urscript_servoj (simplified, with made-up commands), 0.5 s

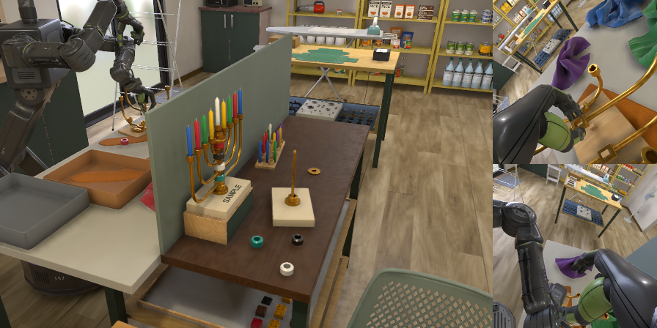R joints 94 37 -57 106 -81 84 -151, 419 -52 1209, -19 16 -97, 67 74 -1, 67, tips 15 7 125, 23 87 126, 6 90 126, -10 41 66, -21 39 59. L joints 78 1 -98 90 50 -107 131, 460 -25 900, 1 0 -100, -73 -68 -1, 15, tips 15 -32 124, 25 -61 125, 6 -61 125, -10 -42 56, -22 -42 51. Torso joints 451. Base. Camera 736 -1880 1542, 8 89 -45, 100 -9 0
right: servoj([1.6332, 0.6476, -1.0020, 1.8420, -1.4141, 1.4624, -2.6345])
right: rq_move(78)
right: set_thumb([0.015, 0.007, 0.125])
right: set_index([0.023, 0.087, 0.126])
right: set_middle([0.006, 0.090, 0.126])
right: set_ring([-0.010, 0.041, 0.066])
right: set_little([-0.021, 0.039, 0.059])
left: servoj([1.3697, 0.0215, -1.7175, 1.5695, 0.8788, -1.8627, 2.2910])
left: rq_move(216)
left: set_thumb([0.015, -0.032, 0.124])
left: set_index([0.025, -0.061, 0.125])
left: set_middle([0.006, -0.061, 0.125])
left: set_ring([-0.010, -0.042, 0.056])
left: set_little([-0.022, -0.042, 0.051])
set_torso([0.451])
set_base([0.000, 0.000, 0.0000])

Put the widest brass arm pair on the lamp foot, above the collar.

right: servoj([1.6221, 0.6526, -1.0051, 1.8515, -1.4211, 1.4545, -2.6351])
right: rq_move(163)
right: set_thumb([0.015, 0.021, 0.125])
right: set_index([0.023, 0.071, 0.126])
right: set_middle([0.006, 0.072, 0.126])
right: set_little([-0.022, 0.039, 0.059])
left: servoj([1.6632, 0.3385, -1.7981, 2.1130, 1.0215, -1.7559, 2.2294])
left: rq_move(255)
left: set_thumb([0.019, -0.064, 0.110])
left: set_index([0.021, -0.044, 0.118])
left: set_middle([0.005, -0.046, 0.118])
left: set_ring([-0.010, -0.043, 0.056])
left: set_little([-0.021, -0.041, 0.051])
set_torso([0.456])
set_base([0.000, 0.000, 0.0001])
